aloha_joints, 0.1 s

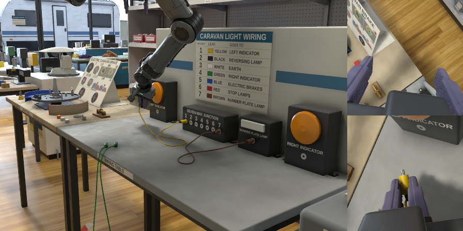R joints 33 29 -86 80 2 -30 90, 489 -49 903, 58 36 -73, 15 -93 -34, 13. L joints 65 -3 -24 52 5 -92 27, 776 151 1337, 46 22 -86, 28 -96 -10, 94. Torso joints 669. Base. Camera -988 -899 1229, 88 41 -22, 43 -90 1
[1.140, -0.049, -0.415, 0.903, 0.087, -1.605, 0.472, 1.00, 0.573, 0.510, -1.500, 1.401, 0.037, -0.516, 1.568, 0.14, 0.669, 0.000, 0.000, 0.000]

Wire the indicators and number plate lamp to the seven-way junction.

[1.139, -0.048, -0.416, 0.904, 0.087, -1.605, 0.472, 1.00, 0.548, 0.474, -1.453, 1.374, 0.072, -0.585, 1.652, 0.00, 0.669, 0.000, 0.000, 0.000]
